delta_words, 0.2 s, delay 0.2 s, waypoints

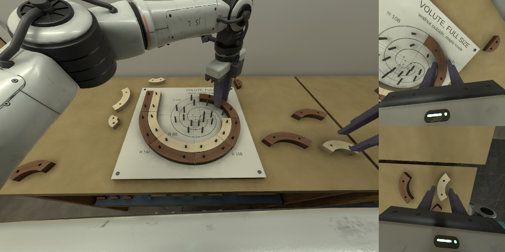R 467 312 188, 0 100 0, -9 0 -100, 44. L 120 325 366, 11 99 4, 69 -10 71, 35. Base. Head -2 53. Camera 366, 0 80 60, 100 0 0

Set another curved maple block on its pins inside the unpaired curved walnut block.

R up 1 tipaway 0 L up 14 tipaway 0 B500500500 E497498
